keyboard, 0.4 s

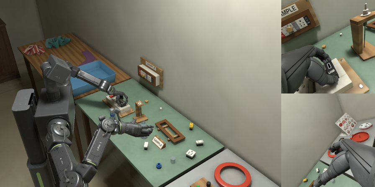R -24 973 1176, 49 37 79, 83 9 -55, 81, tips 13 -10 103, 18 89 104, 3 90 105, -11 90 102, -24 88 86. L -177 1304 1820, 23 94 -24, -83 7 -55, 40, tips 14 -12 105, 19 -64 105, 5 -64 105, -9 -36 47, -18 -35 43. Base. Camera 1378, -2 56 83, 100 4 0

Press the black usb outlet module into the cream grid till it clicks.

L> f8 x15
